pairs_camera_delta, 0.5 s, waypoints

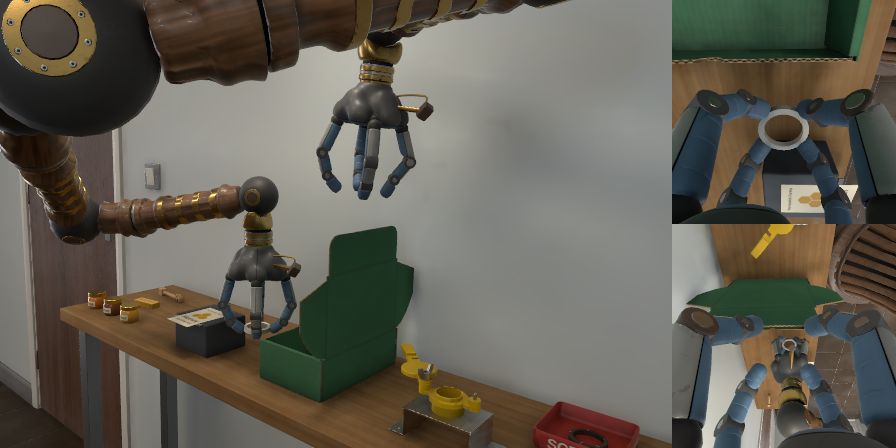R 46 -69 974, -12 97 22, -99 -10 -9, 70, tips 0 -45 179, 44 0 179, -1 45 179, -44 0 179. L -169 220 1165, -3 99 15, 8 15 -99, 49, tips 0 33 177, 34 0 176, 0 -36 176, -35 0 176. Base. Camera 1317, 3 -99 -15

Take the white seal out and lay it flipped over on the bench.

R: position x=+7 y=+6 z=-3 rotation rx=-4.7 ry=+0.2 rz=-5.3 thumb thumb_x=+0 thumb_y=+0 thumb_z=+0 index index_x=+0 index_y=+0 index_z=-1 middle middle_x=+0 middle_y=+0 middle_z=-1 ring ring_x=+0 ring_y=+0 ring_z=+0 | L: position x=+0 y=+14 z=+2 rotation rx=+0.0 ry=+0.1 rz=-0.3 grip=-15 thumb thumb_x=+0 thumb_y=-33 thumb_z=-20 index index_x=-42 index_y=+1 index_z=-26 middle middle_x=-1 middle_y=+45 middle_z=-30 ring ring_x=+42 ring_y=+1 ring_z=-27 | base forward=+0 left=+0 turn_left=+0.0
